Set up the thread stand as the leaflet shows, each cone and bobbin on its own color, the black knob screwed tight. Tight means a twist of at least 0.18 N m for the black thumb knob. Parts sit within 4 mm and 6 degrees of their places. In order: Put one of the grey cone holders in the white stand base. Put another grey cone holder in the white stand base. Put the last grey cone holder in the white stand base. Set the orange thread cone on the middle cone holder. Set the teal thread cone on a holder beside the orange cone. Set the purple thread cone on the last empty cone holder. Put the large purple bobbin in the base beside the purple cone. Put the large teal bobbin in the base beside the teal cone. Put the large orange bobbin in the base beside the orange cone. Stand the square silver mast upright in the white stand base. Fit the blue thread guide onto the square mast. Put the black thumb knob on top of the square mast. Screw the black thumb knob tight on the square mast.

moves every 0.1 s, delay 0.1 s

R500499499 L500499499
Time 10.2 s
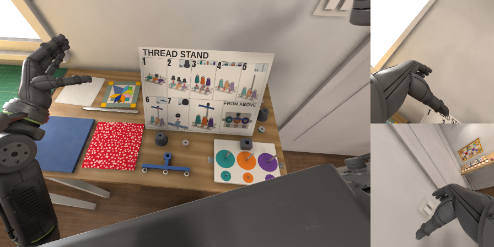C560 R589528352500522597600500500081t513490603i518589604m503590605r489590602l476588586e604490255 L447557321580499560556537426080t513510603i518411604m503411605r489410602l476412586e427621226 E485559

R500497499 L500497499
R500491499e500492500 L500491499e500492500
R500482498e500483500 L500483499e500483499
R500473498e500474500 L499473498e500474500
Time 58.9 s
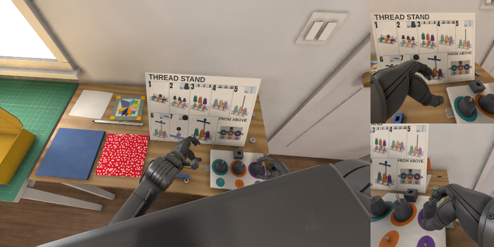C560 R576663296438576520528497596046t513510604i520568605m506569605r491534556l482532550e573604201 L515645307563577509515500401048t513491605i520430606m505430605r492466556l482467550e443625222 E485559

R528470506503501506500
R532471521506501512500
R534473535508502517500
R532476550509503520500
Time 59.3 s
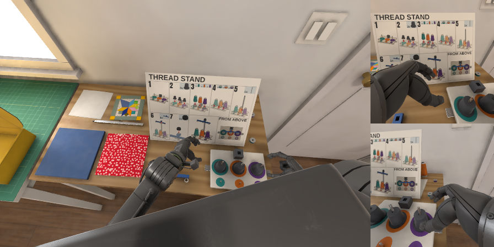C560 R584654297435573522529496596059t513504604i520575605m506576605r491534556l482532550e578602201 L515645307563577509515500401048t513491605i520430606m505430605r492466556l482467550e443625222 E485559

R528479559510503521500
R518482566509502519500
R508485570507500515500
R496489572505498511500
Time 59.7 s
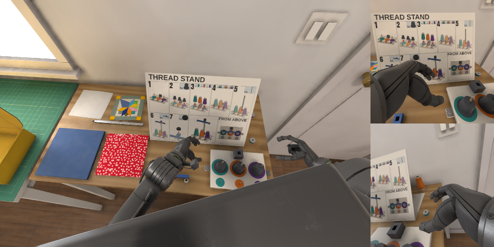C560 R593646316420552530532494595060t513503604i520575605m506576605r491534556l482532550e587610220 L515645307563577509515500401048t513491605i520430606m505430605r492466556l482467550e443625222 E485559

R487492573503497508500
R481495573502497505500
R478496573501496502500
R477497573499495499500
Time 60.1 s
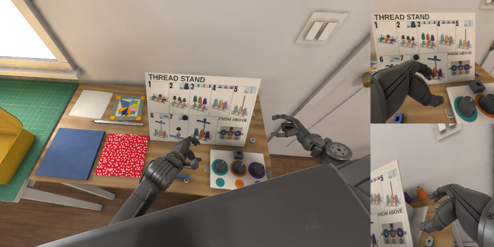C560 R591644335415544529530493595060t513503604i520575605m506576605r491534556l482532550e590614234 L515645307563577509515500401048t513491605i520430606m505430605r492466556l482467550e443625221 E485559

R476497573498494496500
R476498573497493493500
R477499573496492490500
R478500572495490487500
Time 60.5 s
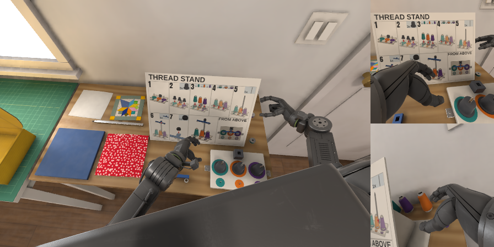C560 R584644357414545524523494597060t513503604i520575605m506576605r491534556l482532550e592614255 L515645306563577509515500401048t513491605i520430606m505430605r492466556l482467550e443625221 E485559

R479500570494490485500
R482501561494490485500
R485501549495492486500
R489500533496494490500
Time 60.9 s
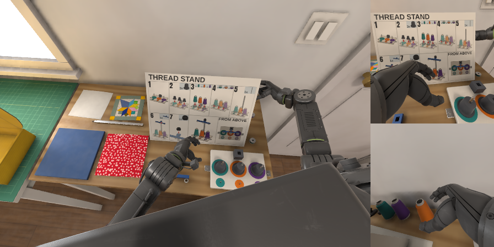C560 R577644378418556512512497599060t513503604i520575605m506576605r491534556l482532550e591608280 L515645306563577509515500401048t513491605i520430606m505430605r492466556l482467550e443625221 E485559

R493499519498497493500
R496499509
R498499504
R498499502500500499500
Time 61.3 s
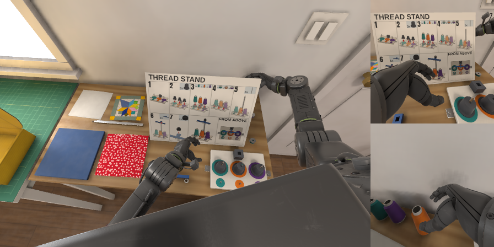C560 R575645387423564506507500600060t513503604i520575605m506576605r491534556l482532550e589602292 L515645306563577509515500401048t513491605i520430606m505430605r492466556l482467550e443625221 E485559

hold
hold
hold
hold
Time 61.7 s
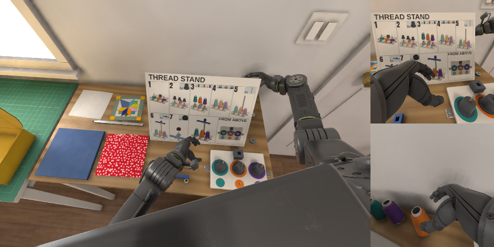C560 R575645388424564506507500600060t513503604i520575605m506576605r491534556l482532550e588602292 L515645306563577509515500401048t513491605i520430606m505430605r492466556l482467550e443625221 E485559

hold
hold
R499498497
hold
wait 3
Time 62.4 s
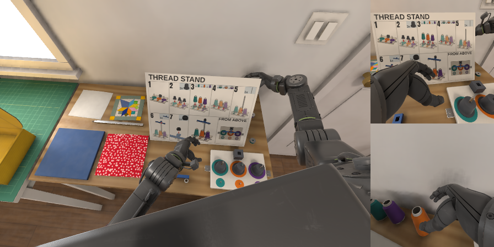C560 R575645387424564506507500600060t513503604i520575605m506576605r491534556l482532550e589602292 L515645306563577509515500401048t513491605i520430606m505430605r492466556l482467550e443625221 E485559

R490508499
R481517499
R474524500
R472526500t500505500i500497500m500497500
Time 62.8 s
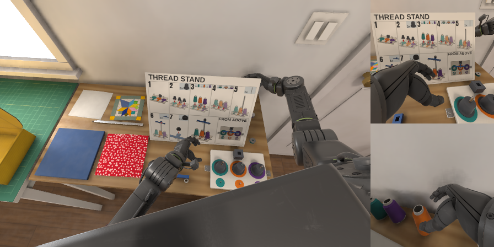C560 R571649387423564506507500600060t513503604i520575605m506576605r491534556l482532550e586603292 L515645306563577509515500401048t513491605i520430606m505430605r492466556l482467550e443625221 E485559

R477521500i500495500m500495500
R482516499
R489509499t500505500i499498500m500498499
Rt500510500i499496500m500496499r500500498l501501499
